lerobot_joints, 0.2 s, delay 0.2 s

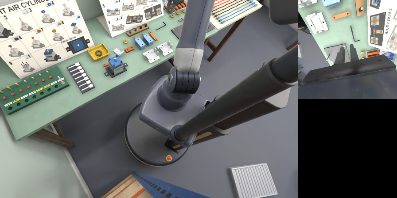R joints 58 42 71 0 67 -129, 337 -441 958, 1 0 -100, 94 -33 1, 18. Torso joints 490. Base. Camera 75 399 1608, 10 -40 -91, -85 -51 13
{"j1.pos": 58.0, "j2.pos": 41.6, "j3.pos": 70.9, "j4.pos": 0.3, "j5.pos": 67.2, "j6.pos": -128.7, "grip.pos": 17, "t1.pos": 490.4, "forward.pos": 0.0, "left.pos": 0.0, "turn_left.pos": 0.0}

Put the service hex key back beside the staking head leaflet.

{"done": true}
